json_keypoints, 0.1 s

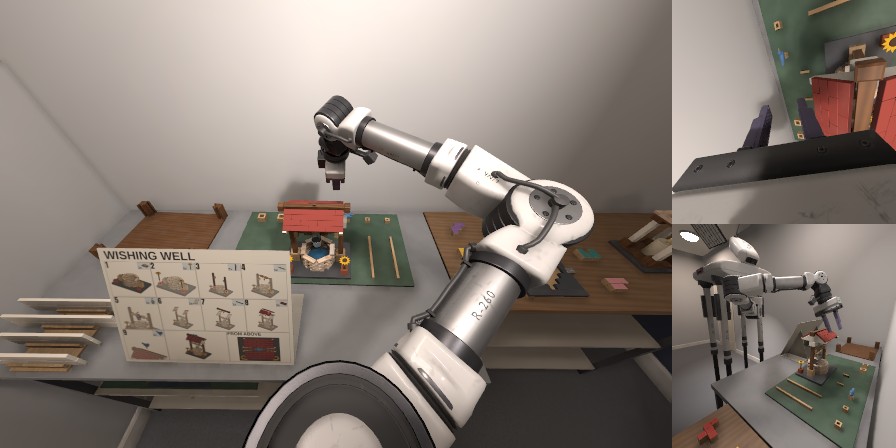R 808 16 280, 43 -1 -90, -90 1 -43, 36. Base. Camera 252 2 642, 72 2 -70, 3 -100 0
{"arm": {"points": [756.5, 16.6, 388.7, 833.3, 15.5, 292.3, 782.6, 16.1, 268.2]}, "base": [0.0, 0.0, 0.000]}

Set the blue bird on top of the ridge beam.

{"arm": {"points": [816.3, 5.5, 349.8, 882.6, 4.9, 245.9, 829.6, 5.2, 227.3]}, "base": [-0.1, 0.0, 0.000]}
